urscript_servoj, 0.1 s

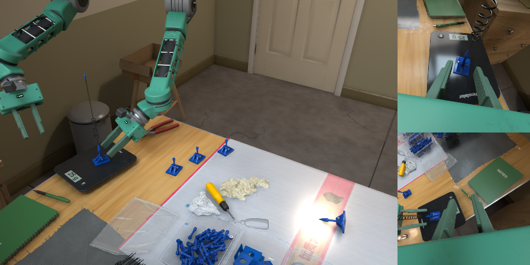R joints 40 -42 44 82 57 -70 -45, 393 -404 907, 67 13 -74, 19 -98 1, 32. L joints -38 14 2 42 85 -44 92, 354 -218 771, 10 -82 -57, -99 -12 0, 46. Torso joints 461. Base. Camera 1308 -334 1462, -75 35 -56, 42 91 0
servoj([0.7065, -0.7326, 0.7686, 1.4276, 0.9950, -1.2292, -0.7790]) # right
rq_move(175) # right
servoj([-0.6598, 0.2466, 0.0335, 0.7288, 1.4782, -0.7653, 1.6110]) # left
rq_move(143) # left
set_torso([0.461])
set_base([0.000, 0.000, 0.0000])

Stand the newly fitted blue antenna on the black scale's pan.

servoj([0.7061, -0.7331, 0.7685, 1.4280, 0.9936, -1.2276, -0.7789]) # right
servoj([-0.5905, -0.0132, 0.1839, 0.9880, 1.3505, -0.8968, 1.8255]) # left
